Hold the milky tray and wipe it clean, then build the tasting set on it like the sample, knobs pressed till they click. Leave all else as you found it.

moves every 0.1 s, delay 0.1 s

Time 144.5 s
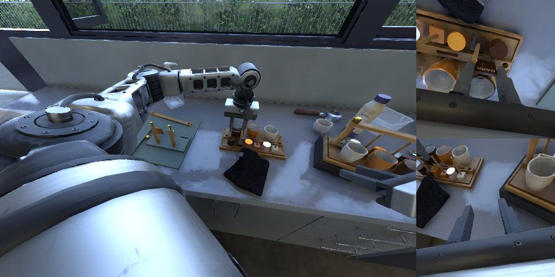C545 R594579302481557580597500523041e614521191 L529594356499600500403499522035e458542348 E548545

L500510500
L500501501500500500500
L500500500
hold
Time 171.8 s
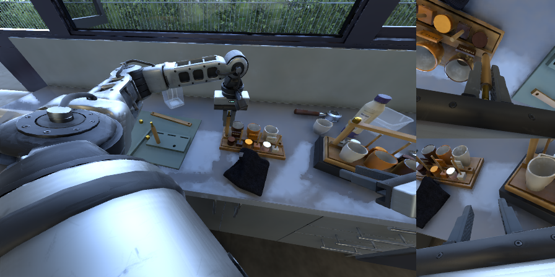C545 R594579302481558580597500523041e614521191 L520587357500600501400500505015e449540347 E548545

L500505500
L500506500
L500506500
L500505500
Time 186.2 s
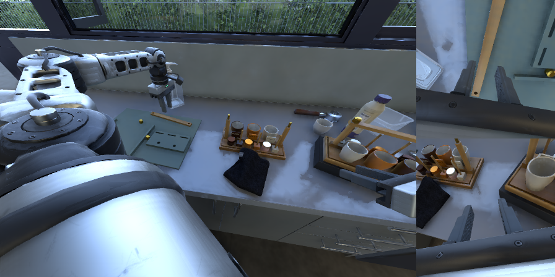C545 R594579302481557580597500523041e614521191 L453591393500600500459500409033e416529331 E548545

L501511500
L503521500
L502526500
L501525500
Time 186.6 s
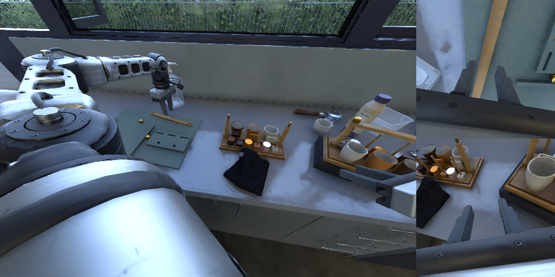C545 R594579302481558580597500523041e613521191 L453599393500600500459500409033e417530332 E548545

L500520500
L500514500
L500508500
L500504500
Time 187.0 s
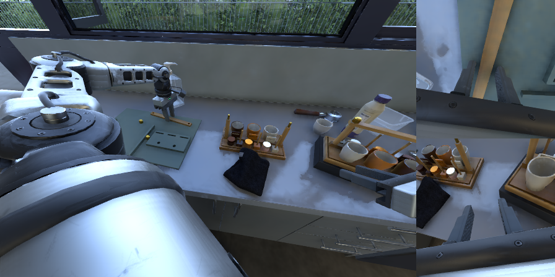C545 R594579302481558580597500523041e614521191 L453606393500600500459500409033e419531333 E548545

hold
hold
L500500500500501500476
hold
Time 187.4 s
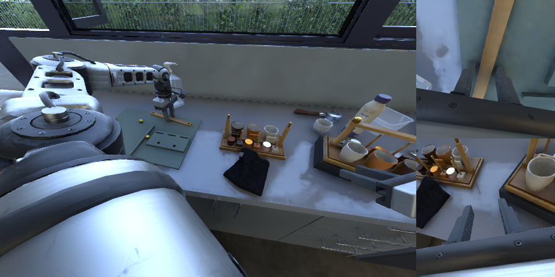C545 R594579302481558580597500523041e613521191 L453606393500600500458500409019e419531333 E548545

hold
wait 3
L500494500
L502486499
L512476495500499500500
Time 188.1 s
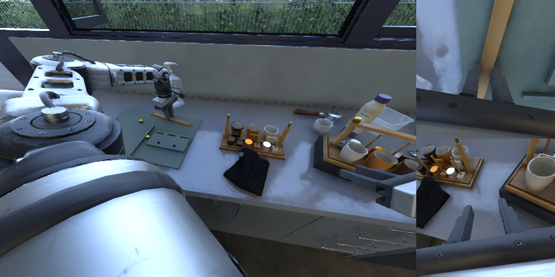C545 R594579302481558580597500523041e614521191 L453604393500600500458500409019e418530333 E548545

L523468490500498500500
L534468485500497500500
L541471482500497500500
L545475480499497500500
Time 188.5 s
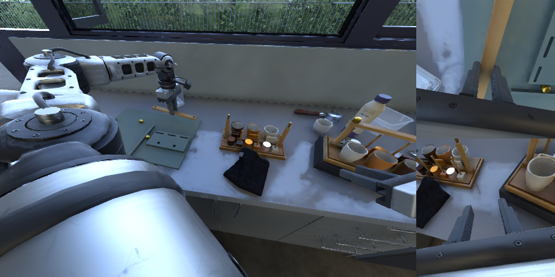C545 R594579302481557580597500523041e614521191 L465591388500600500461500408019e419530333 E548545

L546476480499497500500
L546477480500497500500
L546477480500497499500
L546478480500497499500
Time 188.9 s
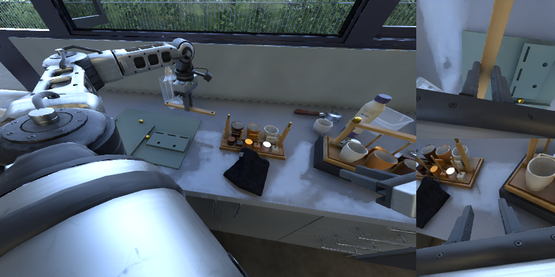C545 R594579302481558580597500523041e614521191 L485581379500600500465500406019e427530339 E548545

Re500500499 L547478480500497500500e529495515
L547480479499497500500
L548482479499497500500
L549487479500497500500
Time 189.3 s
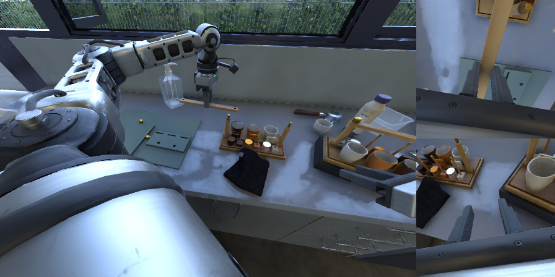C545 R594579302481558580597500523041e613521191 L506571370500600500470500405019e441528345 E548545

L550490479500497499500
L550494478500497499500
L550498477500497500500
L548500478500498500500
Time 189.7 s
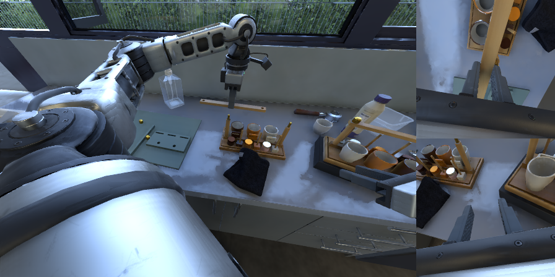C545 R594579302481558580597500523041e614521191 L528567360500600500474500403019e461528349 E548545

L544502481500498499500e540497500
L533506486500498499500e528498498
L520510491
L509508496
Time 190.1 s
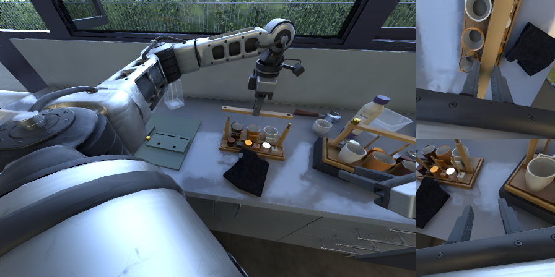C545 R594580302481558580597500523041e613522191 L544570353499600500477500403019e474528349 E548545

hold
hold
L500500500
hold
hold
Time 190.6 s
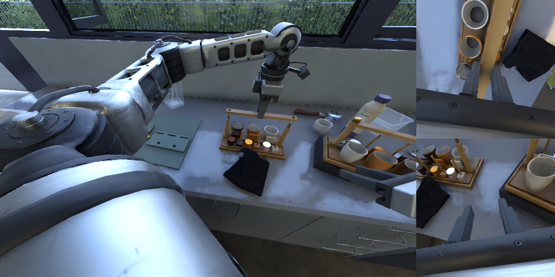C545 R594579302481557580597500523041e614521191 L546571352500600500477500403019e475528348 E548545

hold
L500502500
L500505499500499501500
L500506499
L500505500
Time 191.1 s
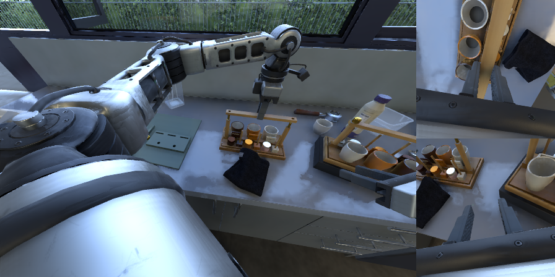C545 R594579302481558580597500523041e614521191 L546572352499600500478500402019e475528348 E548545

L500505500
L500505500
L500505500
L500505500
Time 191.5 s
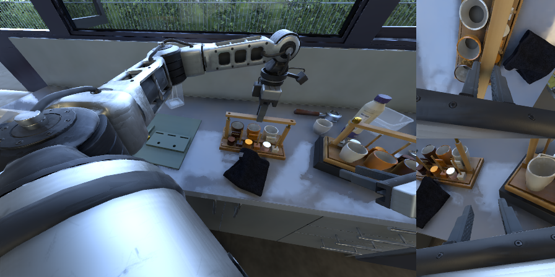C545 R594579302481558580597500523041e614521191 L546575352499600500478500402019e475529348 E548545

L500505500
L500505500
L500505500
L500504500
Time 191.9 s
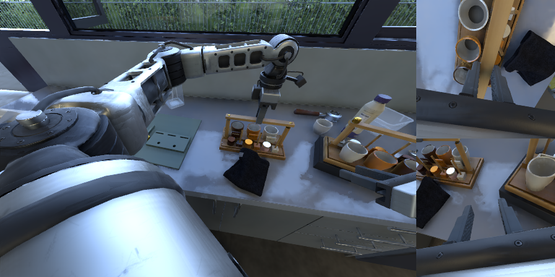C545 R594579302481558580597500523041e614521191 L546577352499600500478500402019e475530348 E548545

L500504500
L500505500
hold
L500501500
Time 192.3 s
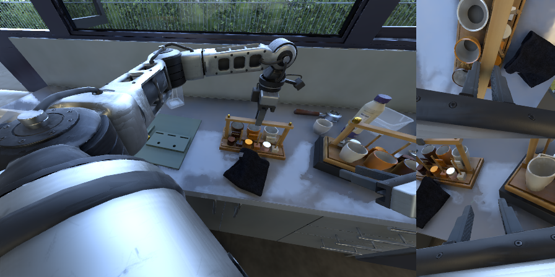C545 R594579302481557580597500523041e614521191 L546578352499600500478500402019e475531348 E548545

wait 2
L500502501500500500513
hold
L500500500
hold
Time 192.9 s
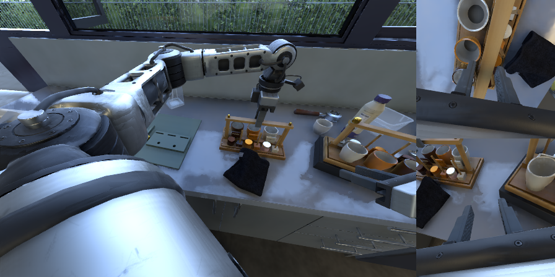C545 R594579302481558580597500523041e614521191 L546579352499600500478500402032e475531348 E548545

L500498500
L500494500
L496487501
L482480505
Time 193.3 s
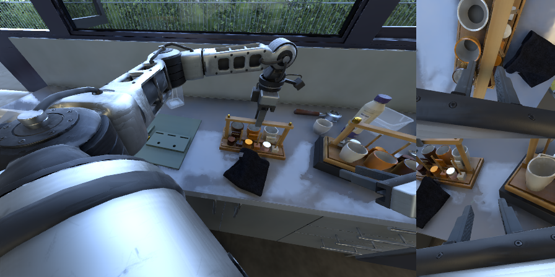C545 R594579302481558580597500523041e613521191 L546577352499600500478500402032e474530348 E548545

L467477509
L456482512
L452490513
L450496513
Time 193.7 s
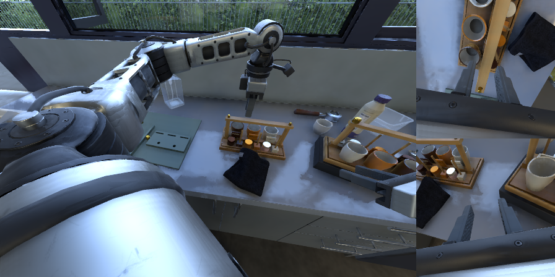C545 R594579302481557580597500523041e614521191 L530569356499600500478500402032e458528349 E548545

L450500514
L450503514
L451506513
L451508513
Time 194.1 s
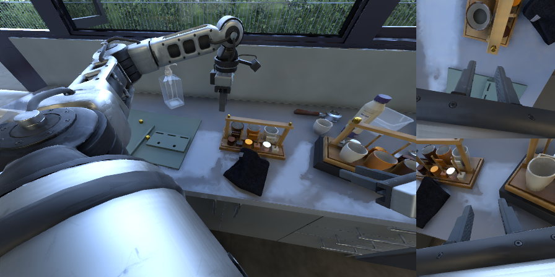C545 R594579302481557580597500523041e614521191 L508569362500600500478500402032e438529344 E548545

L451509514
L451510514
L451511513
L451512513
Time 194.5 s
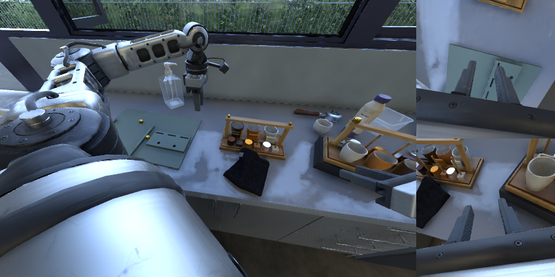C545 R594579302481557580597500523041e614521191 L487573368500600500478500402032e421529335 E548545

L452512514
L452512514
L451512513501500500497e478500480
L451512513501500500497e481501480
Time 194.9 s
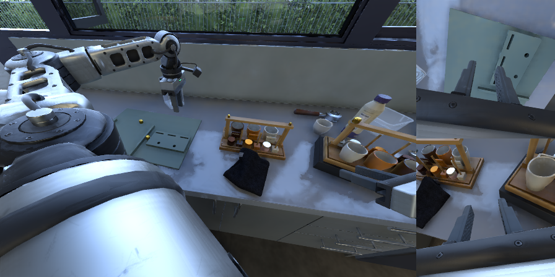C545 R594579302481557580597500523041e613521191 L465579374500600500478500402032e410528325 E548545

L451512513e485500483
L451512514
L452512514
L452513513
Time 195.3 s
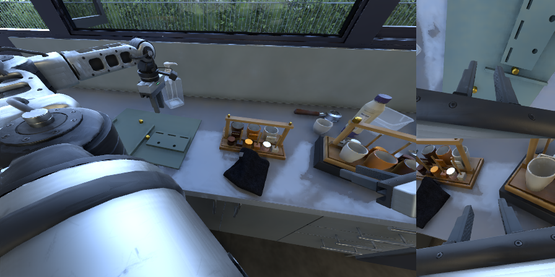C545 R594579302481557580597500523041e614521191 L444584380500600500478500402029e405527319 E548545

L453514512
L457517511
L463519510
L475519507500500501500
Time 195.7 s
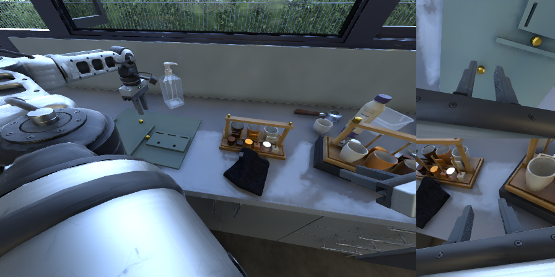C545 R594579302481557580597500523041e614521191 L424591386500600500478500402029e404527317 E548545

L486516504e501505503
L495509502
hold
L500500500
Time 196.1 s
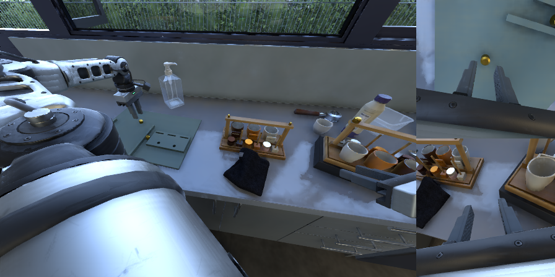C545 R594579302481558580597500523041e614521191 L419596387500600500478500402029e404528318 E548545

hold
L500502500
L500512500
L500520500
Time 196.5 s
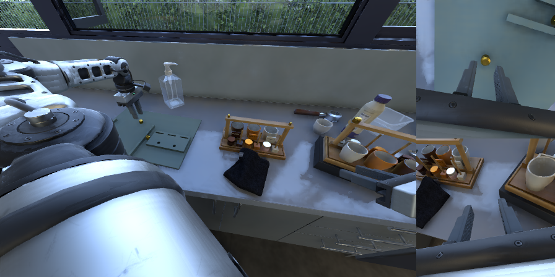C545 R594579302481557580597500523041e614521191 L419599387500600500478500402029e404528318 E548545

L500520501
L501516500
L500509500
L500504500
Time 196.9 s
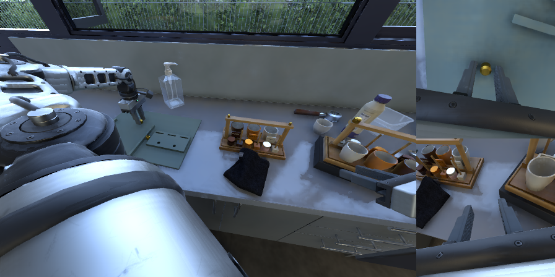C545 R594579302481558580597500523041e614521191 L419606387500600500478500402029e406528320 E548545

hold
hold
L500500500500501500479
hold
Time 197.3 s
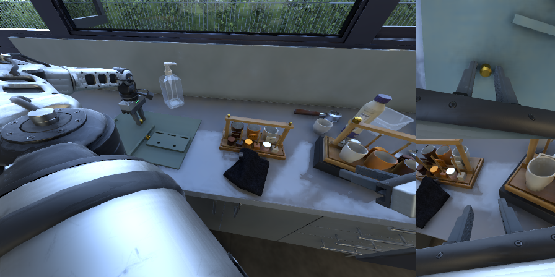C545 R594579302481557580597500523041e614521191 L419606387500600500478500403017e406528320 E548545

hold
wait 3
L500494500
L502486499
L511478496
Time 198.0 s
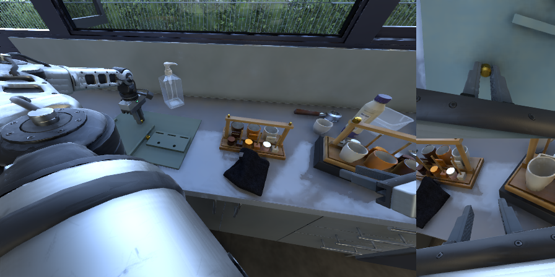C545 R594579302481558580597500523041e614521191 L419604387500600500477500403017e405528319 E548545

L522472494
L533474491
L542480488
L546484487e502503504
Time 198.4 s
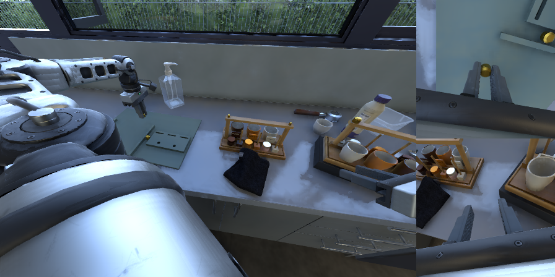C545 R594579302481557580597500523041e614521191 L430593384499600500477500403017e404527318 E548545

L547485486
L547485487500499499500
L547486486
L547486486
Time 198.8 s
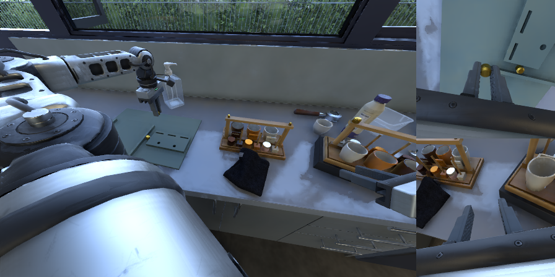C545 R594579302481558580597500523041e614521191 L451587378500600501478501402017e407528322 E548545

L547485487
L547485487
L547486487
L547486487
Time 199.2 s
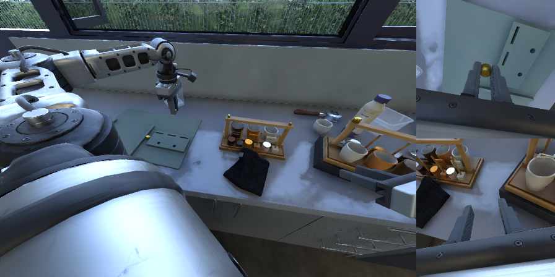C545 R594579302481558580597500523041e614521191 L471580372499600500478500402017e415528330 E548545

L547485486
L547485486
L546486487
L546486487
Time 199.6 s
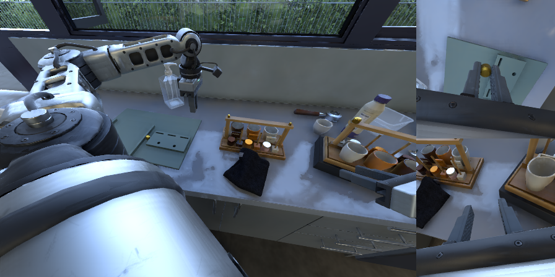C545 R594579302481558580597500523041e614521191 L492574366499600500478500402017e428529339 E548545

Re500500499 L546486487e537495518
L545488487
L541490488
L531497491
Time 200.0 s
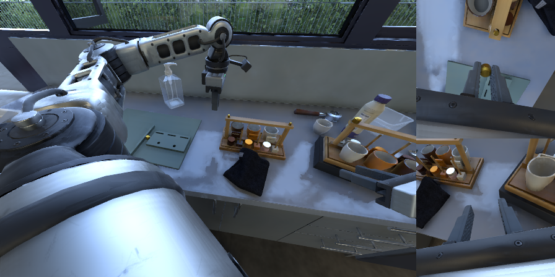C545 R594579302481558580597500523041e613521191 L512568360499600500478500402017e445527346 E548545

L521502494
L510503497
hold
hold
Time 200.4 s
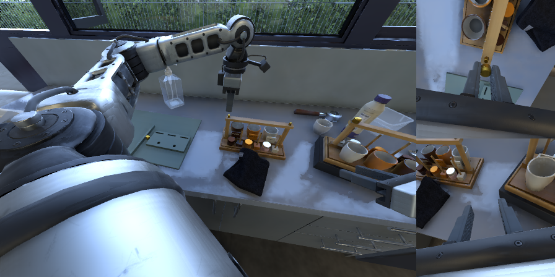C545 R594579302481558580597500523041e614521191 L520568358499600501478500402017e450527347 E548545

hold
L500502500
L501505500499500499500
L501506499
L500506500
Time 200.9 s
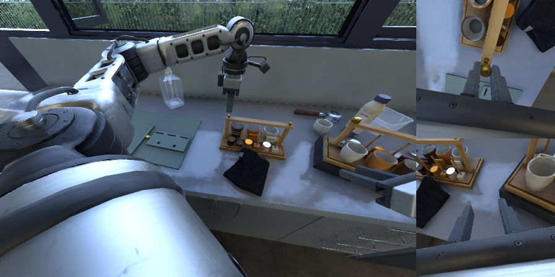C545 R594579302481558580597500523041e614521191 L520569358500600500478500402017e449528347 E548545

L500506500
L500505500
L500505500
L500505500
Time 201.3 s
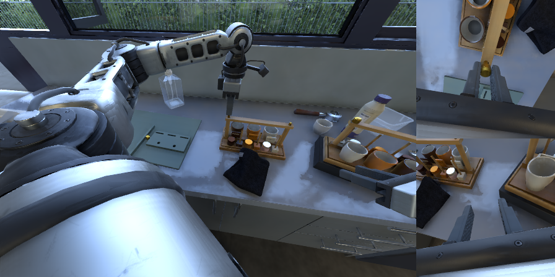C545 R594579302481558580597500523041e614521191 L520572358500600500478500402017e449529347 E548545

L499506500
L499506500
L500506500
L500505500
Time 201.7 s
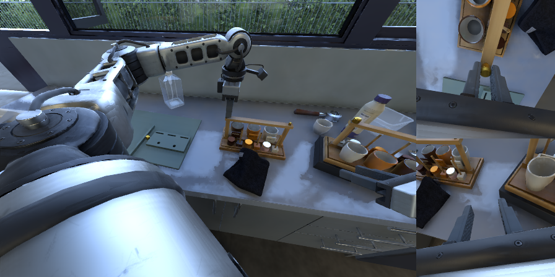C545 R594579302481558580597500523041e614521191 L520574358500600500478500402017e449530347 E548545

L500504500
hold
hold
L500501500500500501512
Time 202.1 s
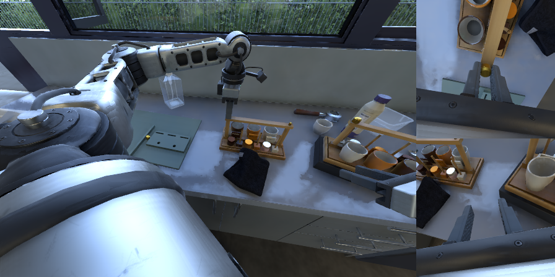C545 R594579302481557580597500523041e614521191 L520576358500600500478500402017e449530347 E548545

hold
hold
hold
L500498500
L500490500
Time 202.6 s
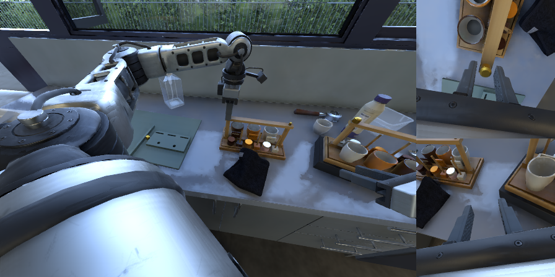C545 R594579302481558580597500523041e614521191 L520576358499600500478500402029e449530347 E548545

L500485500
L500489500
L500496501500500499500
hold
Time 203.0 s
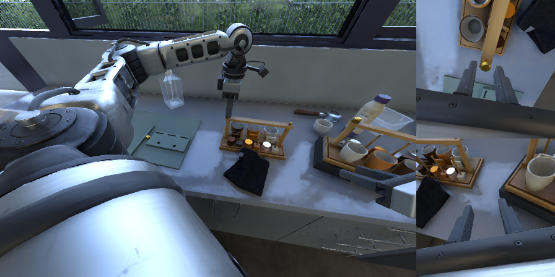C545 R594579302481557580597500523041e614521191 L520571358500600500478500402029e449529347 E548545

hold
L500500499500500500471
hold
hold
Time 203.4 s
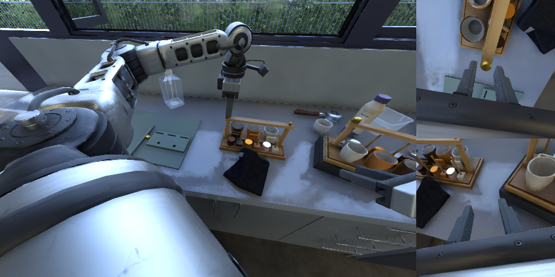C545 R594579302481557580597500523041e614521191 L520571358500600500478500402005e449529347 E548545

hold
hold
L500502500
L500505500
L500507500
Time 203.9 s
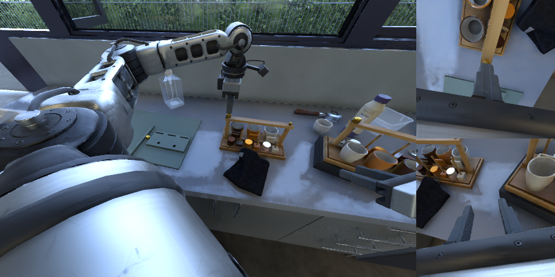C545 R594579302481557580597500523041e614521191 L520572358501600500478500402000e449529347 E548545

L499507501
L499509501
L499511500
L499511500
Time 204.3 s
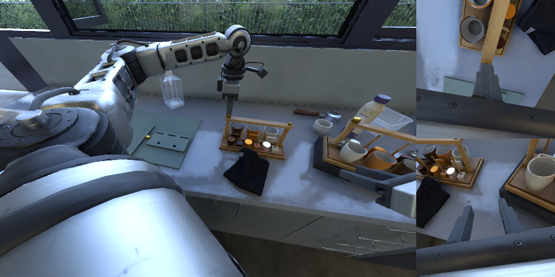C545 R594579302481557580597500523041e614521192 L520573358501600500478501402000e449529348 E548545

hold
L499505501
L499496500
L500493500
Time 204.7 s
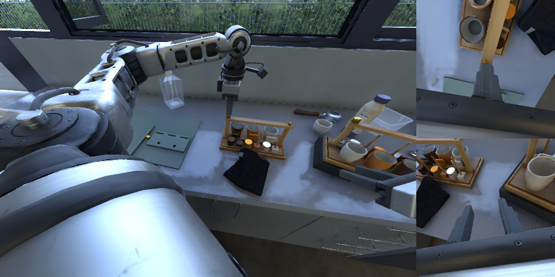C545 R594579302481557580597500523041e614521191 L520572358501600500478500402000e449529347 E548545

L500494500
L500497500
hold
hold
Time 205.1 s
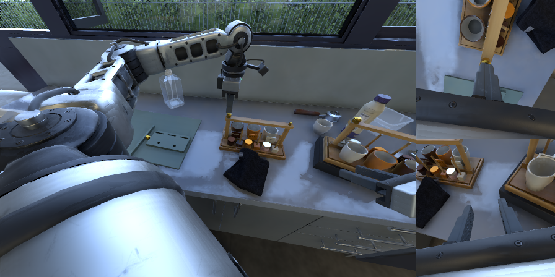C545 R594579302481557580597500523041e614521191 L519570358500600500478500402000e449529347 E548545

L492494500
L479485500500501500510
L464485500500501500508
L452492501
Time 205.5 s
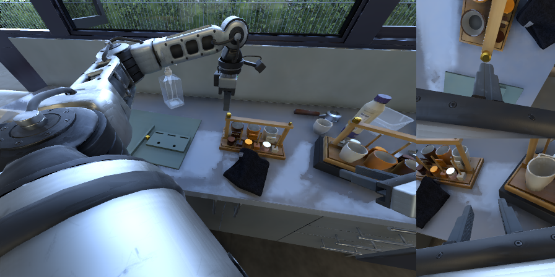C545 R594579302481557580597500523041e613521191 L513566358501600500477500403010e441528345 E548545

L445498501
L444500501500500501507
L445500500
L445500500500501501504
